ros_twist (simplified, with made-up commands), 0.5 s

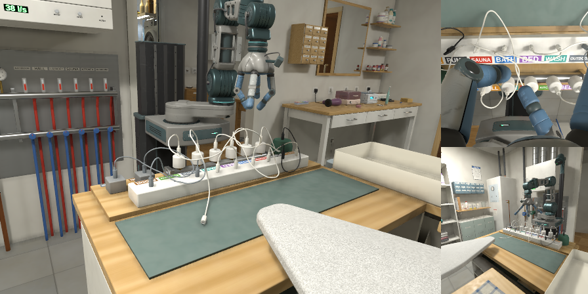R 454 62 1054, -1 0 -100, -70 -71 0, 20, tips 0 -19 157, 124 0 138, 0 20 157, -124 0 138. Base. Camera 1180 -541 1180, -80 53 -28, 54 84 4

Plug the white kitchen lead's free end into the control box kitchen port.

twist: {linear: {x: 0.127, y: -0.202, z: -0.029}, angular: {x: 0.00, y: 0.00, z: 0.14}}
gripper: {position: 0.020}
thumb: {thumb_x: 0.000, thumb_y: 0.000, thumb_z: 0.000}
index: {index_x: 0.000, index_y: 0.000, index_z: 0.000}
middle: {middle_x: 0.000, middle_y: 0.000, middle_z: 0.000}
ring: {ring_x: 0.000, ring_y: 0.000, ring_z: 0.000}
cmd_vel: {linear: {x: 0.000, y: 0.000}, angular: {z: 0.000}}
